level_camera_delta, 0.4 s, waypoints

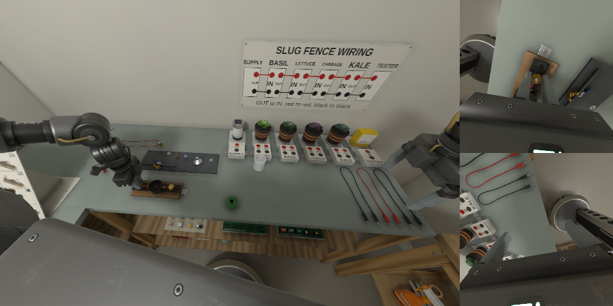R 436 344 201, 0 100 0, -18 0 -98, 110. L -382 567 330, 0 100 1, -10 -1 99, 21. Base. Camera 614, 0 75 66, 100 0 0

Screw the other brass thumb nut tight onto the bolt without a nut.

R500500500 L500500500500615500479 B500500500
